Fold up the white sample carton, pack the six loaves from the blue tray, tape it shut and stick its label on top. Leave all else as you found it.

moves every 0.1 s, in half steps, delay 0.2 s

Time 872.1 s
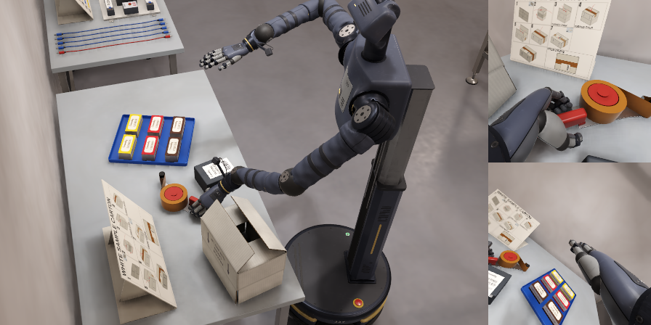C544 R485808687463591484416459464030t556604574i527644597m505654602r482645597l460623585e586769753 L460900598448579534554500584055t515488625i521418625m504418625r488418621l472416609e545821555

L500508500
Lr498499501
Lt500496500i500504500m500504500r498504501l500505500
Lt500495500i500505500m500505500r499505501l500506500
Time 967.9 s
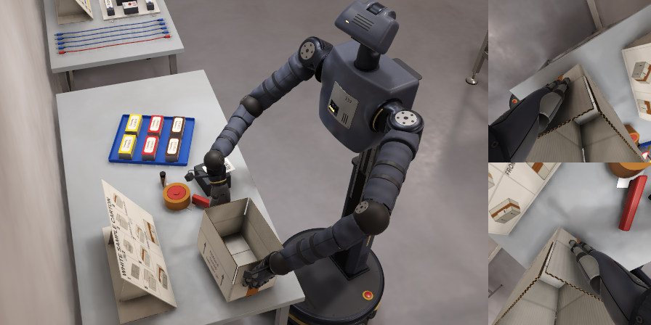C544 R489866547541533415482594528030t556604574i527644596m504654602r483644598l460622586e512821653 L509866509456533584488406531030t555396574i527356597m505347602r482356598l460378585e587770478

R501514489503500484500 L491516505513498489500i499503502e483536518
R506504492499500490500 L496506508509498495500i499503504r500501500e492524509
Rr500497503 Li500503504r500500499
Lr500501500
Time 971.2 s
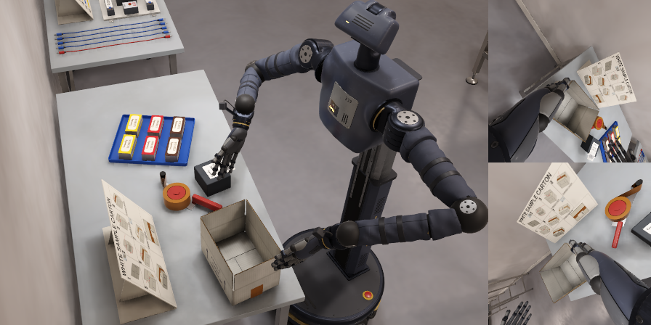C544 R498819572526524407434575501026t556604574i527643597m505647610r482644598l460622586e517810693 L534820500439524576538425554028t555396574i526359600m504347602r483356598l460378585e648761474

Rt445416530m500472509r504470517l509488512
Rt449448513i499488506l508487511
Rt469471499m500494501r502488505l505492506
Rt490488497l502495503
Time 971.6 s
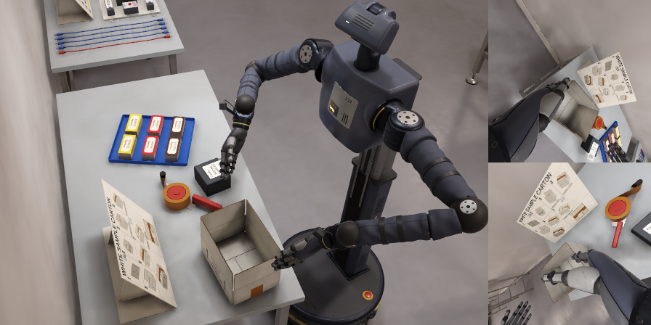C544 R498819572526524407434575501080t550517624i521611622m504613625r486619617l467613596e517810693 L534820500439524576538425554028t555396574i526359600m504347602r483356598l460378585e648761474

Rt493502500i500495502m500492500r500493501l501495503 L500500500497502499500
R497500503503500501500t495514501i500488501m500487500r500487500l501491505 L503498497495510498500
R494500506505500502500t496515501 L506494492490520495500
R491500511510498503500t498510500i500490500m500489500r500489500 L509492484480534490500
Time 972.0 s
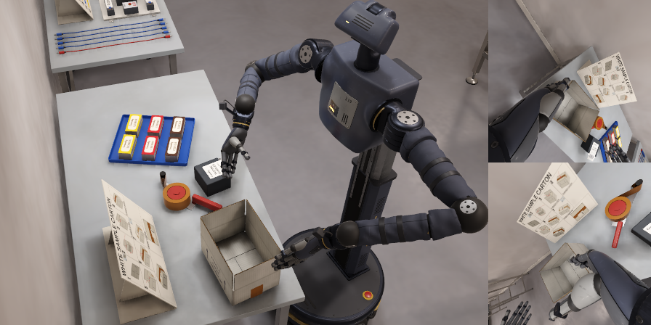C544 R498819572526524407434575501096t519490624i521604625m504606626r488606622l471604602e517810693 L534820500440525576538425555028t555396574i526359600m504347602r483356598l460378585e648761474

R487498517511498502500t499508499i500491499m500489500r500488500l501491503 L512490479472548486500
R482500521512498504500t500502500i500491500m500489500r500489500l500490503e494488506 L515488476468556488500e467484490
R481502525513496506500t500504500i500497500m500495500r500495500l500491502e490476514 L519488476465558491500e468482492
R481502530515496506500t501500500m500500499r500497500 L525488475463558496500
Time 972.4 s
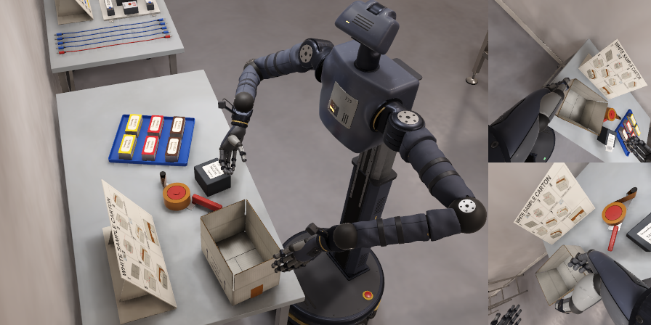C544 R496820574527530409432573505069t515506625i521590626m504591626r488591622l472595607e515807693 L537819498461539583546430554028t555396574i526359600m504347602r483356598l460378585e645761473

R476500536515496506500t500510499i500496499m500499499 L530486475461558498500
R477500537512496504500t500501500i500497500m500497500 L531486475460560501500
R476500540512498504500t500508500i500496500m500496500 L533486474461560505500
R475502544515498506500t500498500i500501500m500499500 L535488478463558508500
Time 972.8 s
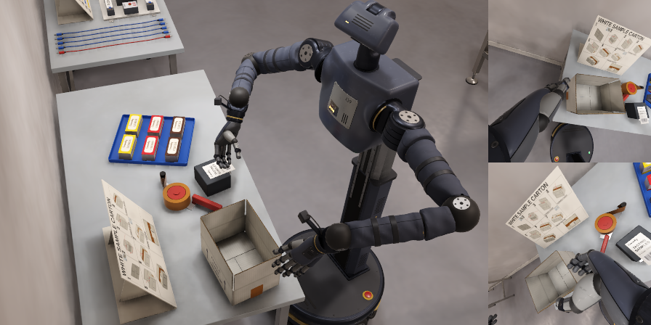C544 R492820581528541413429570510061t515510625i521585626m504586625r488584622l472586609e513802697 L544817492498562578565441548028t555396574i526359600m504347602r483356598l460378585e640758471

R474502549515496507500i500501500 L537488477464558512500
R474502553515496507500i500501500 L539488478468558517500
R475502557515496506500t500498500 L544488479469558521500
R474504562515496506500 L545488483470558523500
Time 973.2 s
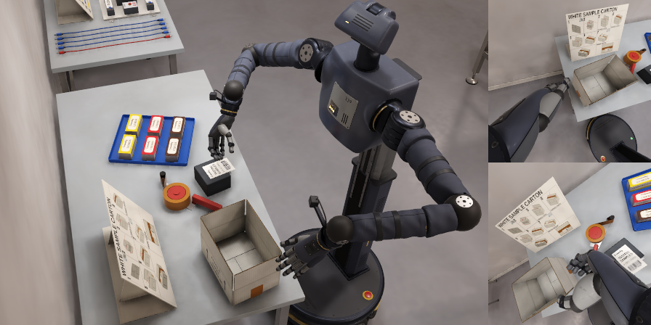C544 R487821589528549417427566515054t515514625i521582625m504583625r488584622l472586609e514795703 L551815487521580557583455532028t555396574i526359600m504347602r483356598l460378585e642757472

R474504566517496507500 L545488483470558525500
R473504575518496511500 L541490484476558527500
R472504586520494510500 L539492485481558530500
R474504598522494509500 L535494486483556531500
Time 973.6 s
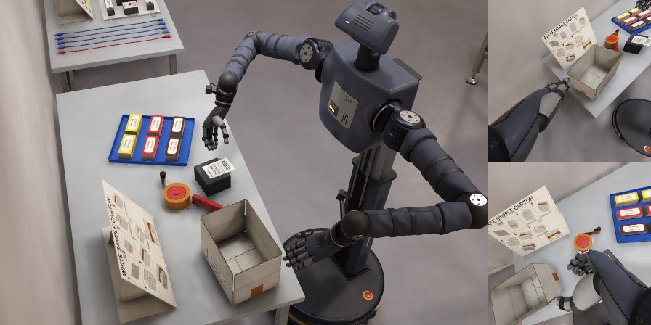C544 R481822602527559424423561520057t515511624i521583625m504583625r488584622l472586609e516785710 L560813481525593526596474501028t555396574i526359600m504347602r483356598l460378585e652758475

R477504605523494511500 L532494487487552530500
R480506608523494513500 L525496492491540522500
R485506611523494513500 L517498494494526515500
R489506611523496511500e537378504 L507500496496514508500
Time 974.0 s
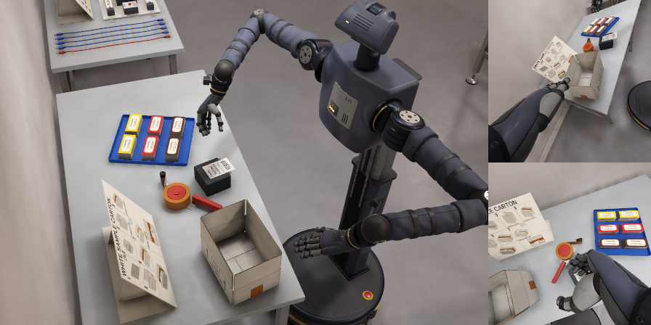C544 R475824624525573437417550526057t515511625i521583626m504583625r488584622l472586609e522764719 L568812477507600503591495460028t555396574i526359600m504347602r483356598l460378585e662760480

R494506612521496512500e542396498 L501502497
R500506612522494514500
R506506612522494514500
R513506612523494513500
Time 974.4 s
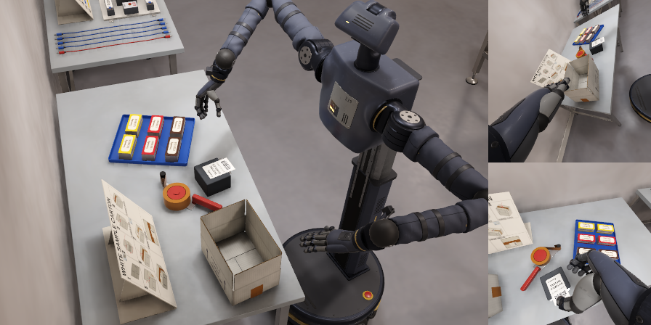C544 R472826648520585451412538530057t515511625i521583626m504583625r488584622l472586609e530738721 L570812475500600500586500448028t555396574i526359600m504347602r483356598l460378585e665761481

R517506611523494513500
R520506609522494516500
R524508608522494516500
R528506602525494517500
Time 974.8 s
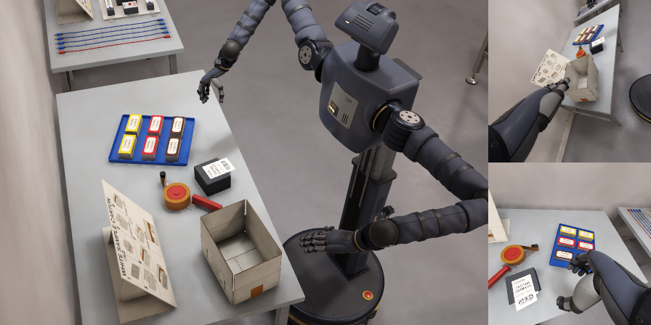C544 R474827673513593466408523530057t515511625i521583626m504583625r488584622l472586609e539724719 L570812476500600500586500449028t555396574i526359600m504347602r483356598l460378585e665761481

R529506592525494517500
R523504568522494514500
R517504543517496511500
R506502519
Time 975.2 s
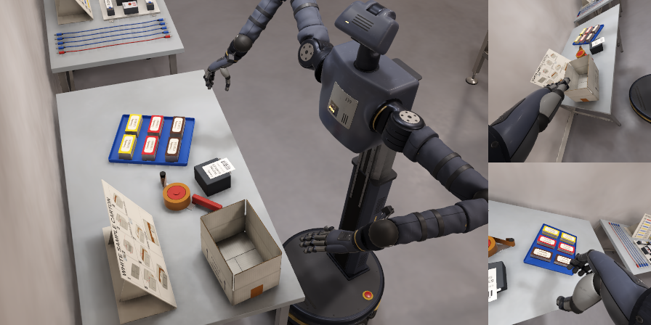C544 R479828693503598481405509529057t515511625i521583626m504583625r488584622l472586609e552722722 L570812476500600500586500449028t555396574i526359600m504347602r483356598l460378585e665761481

hold
hold
L500500500
hold
